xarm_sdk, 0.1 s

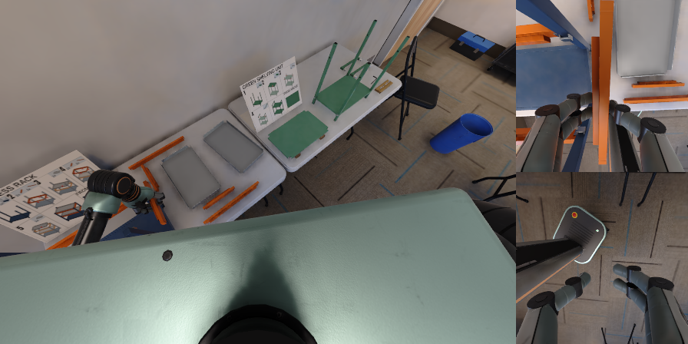R 123 -242 209, -3 7 -100, 59 -80 -7, 31, tips 0 -25 145, 12 23 146, -12 23 146. L 331 366 263, 1 4 -100, 39 -92 -4, 15, tips 0 14 145, 12 -18 146, -12 -17 146. Base. Camera 109 -8 930, 41 -6 -91, -15 -99 0
right.set_servo_cartesian([123.1, -242.3, 209.4, -175.9, -1.0, 36.2])
right.set_gripper_position(208)
right.move_thumb(0.0, -24.7, 145.0)
right.move_index(11.5, 23.3, 146.2)
right.move_middle(-11.5, 23.3, 146.2)
left.set_servo_cartesian([331.2, 366.0, 263.2, -177.8, -1.3, 23.0])
left.set_gripper_position(101)
left.move_thumb(0.0, 14.2, 145.3)
left.move_index(11.5, -18.3, 146.0)
left.move_middle(-11.5, -17.5, 146.2)
base.move(0.0, 0.0, 0.0)

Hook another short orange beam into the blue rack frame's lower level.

right.set_servo_cartesian([123.5, -242.7, 209.2, -175.9, -1.0, 36.2])
right.set_gripper_position(212)
right.move_thumb(0.0, -25.0, 145.1)
right.move_index(11.5, 24.0, 146.1)
right.move_middle(-11.5, 24.0, 146.1)
left.set_servo_cartesian([323.7, 368.9, 259.2, -177.2, -0.8, 23.1])
left.set_gripper_position(3)
left.move_thumb(0.0, -8.5, 134.7)
left.move_index(11.5, 1.6, 137.9)
left.move_middle(-11.5, 2.9, 137.5)
base.move(0.1, 0.1, 0.0)
